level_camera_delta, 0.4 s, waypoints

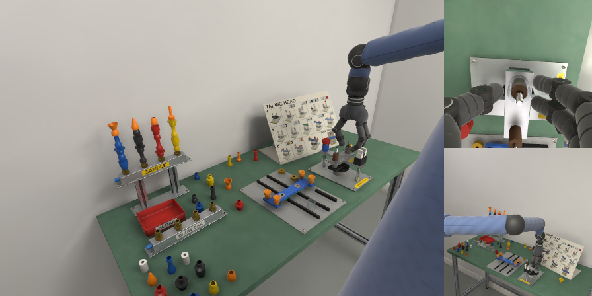R 505 512 1001, 0 100 0, 59 0 -81, 37, tips 0 -30 176, 15 29 178, -15 29 178. Base. Camera 1495, -3 44 90, 100 7 0

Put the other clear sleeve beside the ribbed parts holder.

R500507500501500500501t500500500i500500500m500499500
